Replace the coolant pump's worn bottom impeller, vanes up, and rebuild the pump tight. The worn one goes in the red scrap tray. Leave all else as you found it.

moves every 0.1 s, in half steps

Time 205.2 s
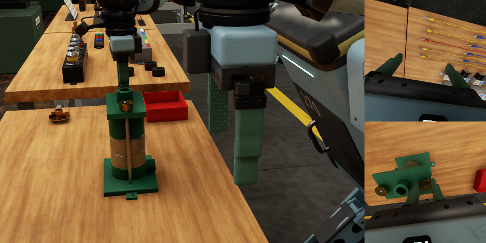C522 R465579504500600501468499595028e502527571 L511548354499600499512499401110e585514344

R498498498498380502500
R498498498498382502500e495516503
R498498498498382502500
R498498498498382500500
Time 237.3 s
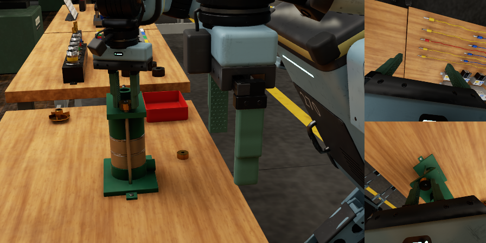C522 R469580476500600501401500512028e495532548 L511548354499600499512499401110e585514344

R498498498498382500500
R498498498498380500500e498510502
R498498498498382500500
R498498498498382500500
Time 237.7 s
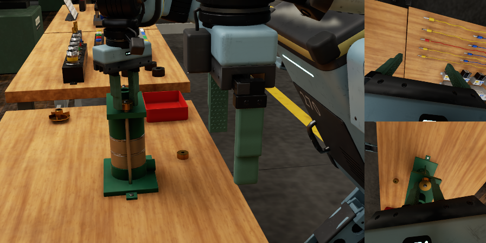C522 R469579476500600501429500430028e494535548 L511548354499600499512499401110e585514344

R498498498498384500500
R500498500498382500500
R500498500498382500500e498506500
R500498500498382500500
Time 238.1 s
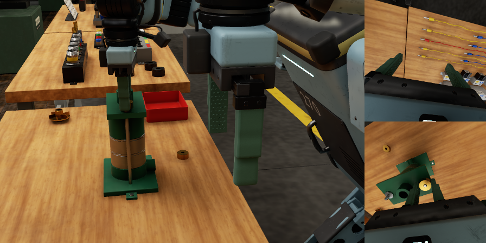C522 R469579476500600501510501401028e494538548 L511548354499600499512499401110e585514344

R500496500498382500500
R498496500498390502500
R500496500498432502500
R500498500498476500500
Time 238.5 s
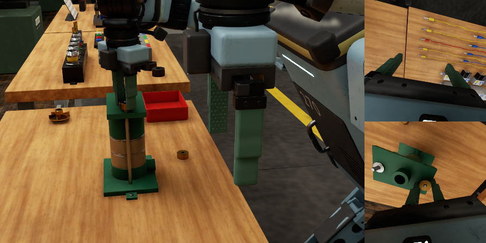C522 R469579476499600500568501426028e493540547 L511548354500600499512499401110e585514344

hold
hold
R500498500500550500510e507468504
R500498500500600500509
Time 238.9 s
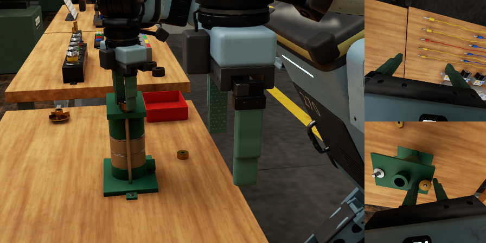C522 R469579476499600501547501412038e494537548 L511548354500600499512499401110e585514344

R500498500500616498500
R500500500498618498500e504484501
R500502500500618500500
R500500500500618500500
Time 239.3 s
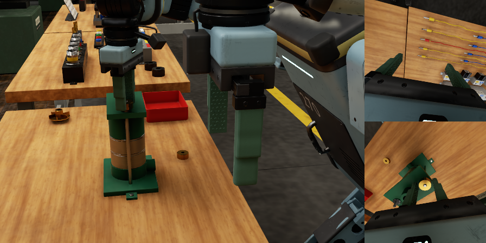C522 R469579476500600500461500408037e495533548 L511548354500600499512499401110e585514344

R500500500500618500500
R500500500500618498500e504484499
R500500500500618498500
R500500500502618500500
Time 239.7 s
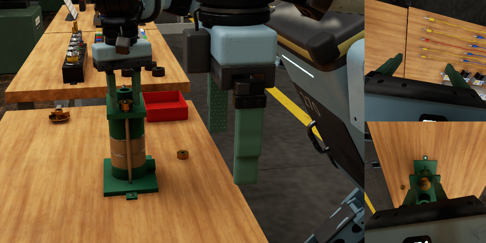C522 R469579476500600500404500473037e496530548 L511548354499600499512499401110e585514344

R502502500502618500500e506482499
R500500500500616500500
R500500500500612500500
R500500500500608500500
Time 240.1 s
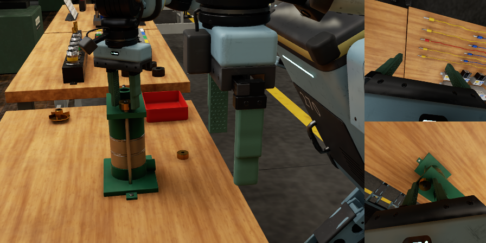C522 R469579476500600500417500556037e497526548 L511548354499600499512499401110e585514344

R500500498500608500500
R500500500500612498500
R500500500500616498500
R500500500502618500500
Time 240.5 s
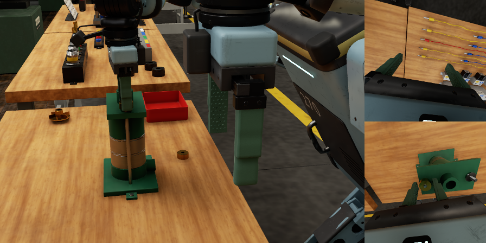C522 R469579476500600500488500599037e498523547 L511548354499600499512499401110e585514344

R500500500502618500500
R500500500500618500500e512472492
R500500500500618498500
R500500500500616498500
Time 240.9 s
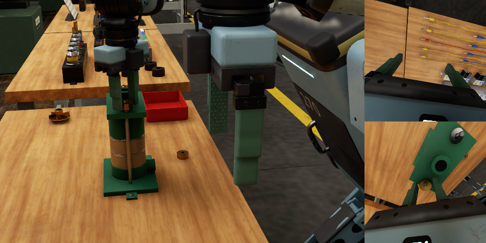C522 R469579476500600500570500571037e501518546 L511548354499600499512499401110e585514344

R500500500502618500500
R500500500502614500487
R500500500500546500500
R500500500500452500500
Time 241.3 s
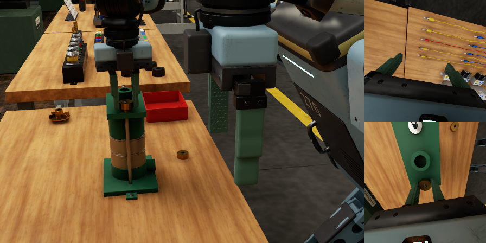C522 R469579476500600500596500529029e503514545 L511548354499600499512499401110e585514344

R498500500498396500492e490520508
R498500500498382500500
R498498500500382502500
R498498500498382502504
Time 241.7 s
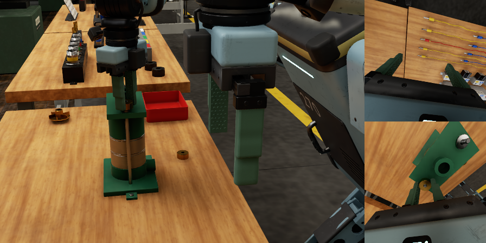C522 R469579476500600500539500592028e500519546 L511548354499600499512499401110e585514344

R498498500498382502500
R498498500498382502500e491520504
R498498500498382502500
R498498500498382500500
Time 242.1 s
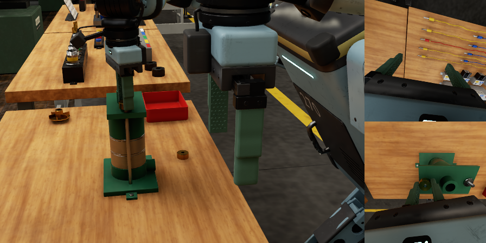C522 R469579476500600501453499588028e498524547 L511548354499600499512499401110e585514344

R498498500496382499500
R498498500496382499500e495514505
R498498500496382499500
R498498498498382500500
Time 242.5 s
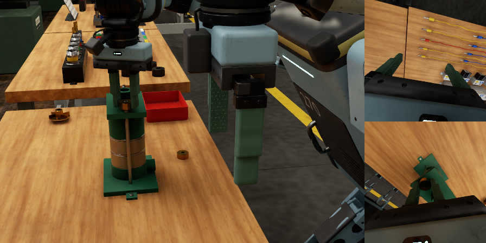C522 R469579476500600501402500518028e496528547 L511548354499600499512499401110e585514344

R498498498498382500500
R498498498498382500500
R498498500498384500500e497514505
R498498500496382499500
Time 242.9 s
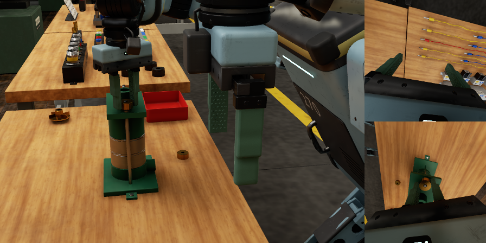C522 R469579476500600501424500434028e495532548 L511548354499600499512499401110e585514344

R498498498498382500500
R498498498498382500500e498508500
R500498500498382500500
R500496500498382502500
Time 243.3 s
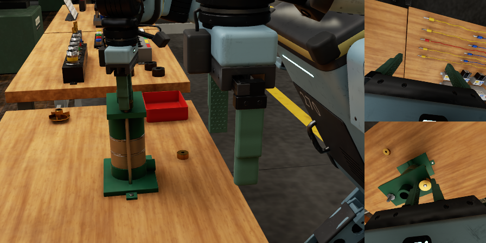C522 R469579476500600501504501400028e494535548 L511548354499600499512499401110e585514344

R500496500498382502500
R498496500498384502500
R498496500498418500500
R498498500498466500500
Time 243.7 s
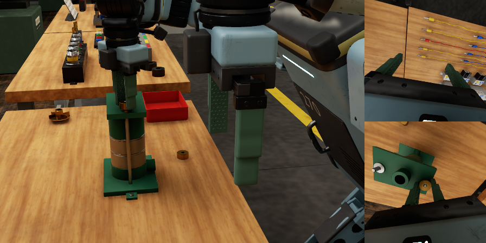C522 R469579476500600501567501426028e494538547 L511548354499600499512499401110e585514344

hold
hold
R500500500500500500500
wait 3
R500498500498550500510
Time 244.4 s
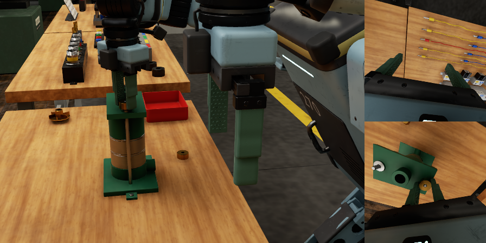C522 R469579476500600500565500424030e493538547 L511548354499600499512499401110e585514344

R498498500500600500509
R500498500500616500500
R500500500500618500500
R500500500500618498500e504484501
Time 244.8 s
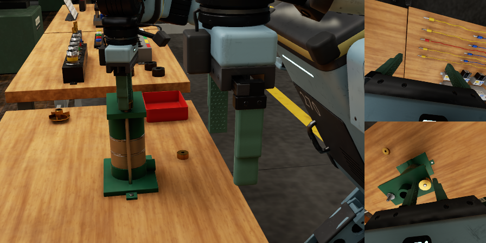C522 R469579476500600500482500402037e494536548 L511548354499600499512499401110e585514344

R500500500500618498500
R500500500502618500500
R500502500502618500500
R500500500500618500500
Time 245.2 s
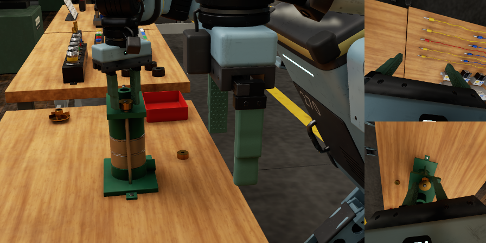C522 R469579476500600501412500452037e495533548 L511548354500600499512499401110e585514344

R502500500500618500500e505484503
R502500500500618500500
R500500500500618498500
R498498500500620498500e506480499
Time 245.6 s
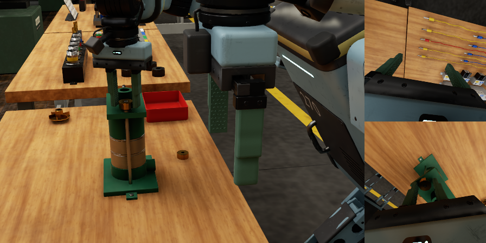C522 R469579476501600500408500538037e496530548 L511548354499600499512499401110e585514344

R500500500500620500500
R500500500502618500500
R500502500502618498500
R500500498500618500500e509478498
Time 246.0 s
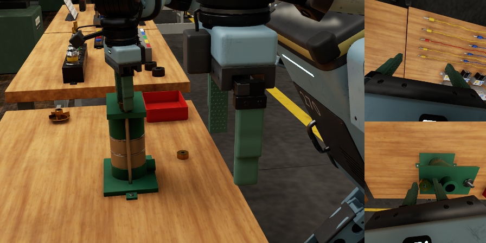C522 R469579476501600500473500596037e497526547 L511548354500600499512499401110e585514344

R500500500500618500500
R500500500502618500500
R500500500502618500500
R500500500500618500500e511472494
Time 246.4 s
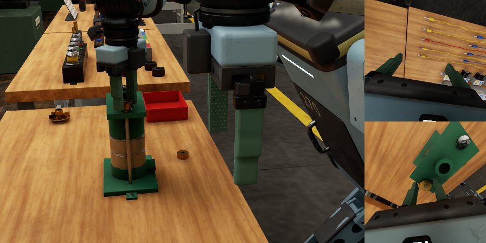C522 R469579476500600500559500581037e499521547 L511548354499600499512499401110e585514344

R500500500500618498500
R500498500500618498500
R500500500500602500487
R500500500500518500500
